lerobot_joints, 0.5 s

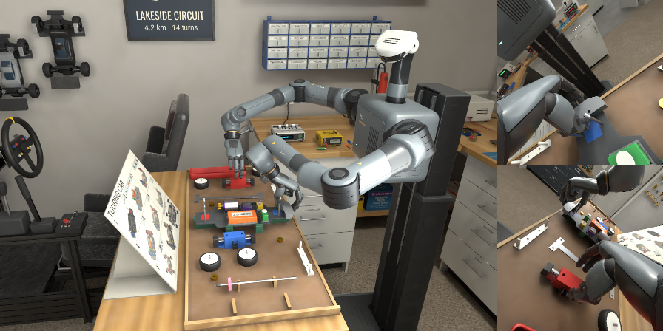R joints 68 71 -71 93 125 -63 -68, 567 -216 81, 0 0 -100, -3 100 0, 46, tips 17 15 124, 26 78 125, 6 78 124, -13 40 67. L joints 66 42 -65 105 113 -100 -101, 413 51 62, 0 0 -100, 100 4 0, 29, tips 17 -25 123, 26 -70 124, 6 -70 124, -14 -43 56. Torso joints 663. Base. Camera 670 1166 737, -10 -91 -41, -99 10 1
{"right_j1.pos": 67.7, "right_j2.pos": 71.4, "right_j3.pos": -71.0, "right_j4.pos": 92.8, "right_j5.pos": 125.4, "right_j6.pos": -63.0, "right_j7.pos": -67.6, "right_grip.pos": 48, "right_thumb_x.pos": 16.9, "right_thumb_y.pos": 15.0, "right_thumb_z.pos": 123.7, "right_index_x.pos": 26.4, "right_index_y.pos": 77.9, "right_index_z.pos": 124.8, "right_middle_x.pos": 5.6, "right_middle_y.pos": 78.0, "right_middle_z.pos": 124.5, "right_ring_x.pos": -13.1, "right_ring_y.pos": 40.4, "right_ring_z.pos": 67.1, "left_j1.pos": 65.6, "left_j2.pos": 42.4, "left_j3.pos": -65.3, "left_j4.pos": 105.3, "left_j5.pos": 112.7, "left_j6.pos": -99.8, "left_j7.pos": -100.7, "left_grip.pos": 30, "left_thumb_x.pos": 17.0, "left_thumb_y.pos": -24.6, "left_thumb_z.pos": 123.1, "left_index_x.pos": 25.6, "left_index_y.pos": -70.1, "left_index_z.pos": 124.2, "left_middle_x.pos": 5.6, "left_middle_y.pos": -70.0, "left_middle_z.pos": 124.1, "left_ring_x.pos": -13.6, "left_ring_y.pos": -43.1, "left_ring_z.pos": 56.4, "t1.pos": 662.7, "forward.pos": 0.0, "left.pos": 0.0, "turn_left.pos": 0.0}

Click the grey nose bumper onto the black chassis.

{"right_j1.pos": 67.7, "right_j2.pos": 71.4, "right_j3.pos": -71.0, "right_j4.pos": 92.8, "right_j5.pos": 125.4, "right_j6.pos": -63.0, "right_j7.pos": -67.6, "right_grip.pos": 48, "right_thumb_x.pos": 17.0, "right_thumb_y.pos": 15.2, "right_thumb_z.pos": 123.8, "right_index_x.pos": 26.3, "right_index_y.pos": 78.7, "right_index_z.pos": 124.9, "right_middle_x.pos": 5.6, "right_middle_y.pos": 77.7, "right_middle_z.pos": 124.4, "right_ring_x.pos": -13.1, "right_ring_y.pos": 40.5, "right_ring_z.pos": 67.4, "left_j1.pos": 65.7, "left_j2.pos": 42.5, "left_j3.pos": -65.2, "left_j4.pos": 105.6, "left_j5.pos": 112.8, "left_j6.pos": -99.9, "left_j7.pos": -100.5, "left_grip.pos": 38, "left_thumb_x.pos": 16.9, "left_thumb_y.pos": -20.0, "left_thumb_z.pos": 123.2, "left_index_x.pos": 25.8, "left_index_y.pos": -73.4, "left_index_z.pos": 124.3, "left_middle_x.pos": 5.6, "left_middle_y.pos": -73.2, "left_middle_z.pos": 124.4, "left_ring_x.pos": -13.6, "left_ring_y.pos": -42.1, "left_ring_z.pos": 60.9, "t1.pos": 662.8, "forward.pos": -0.1, "left.pos": 0.0, "turn_left.pos": 0.0}
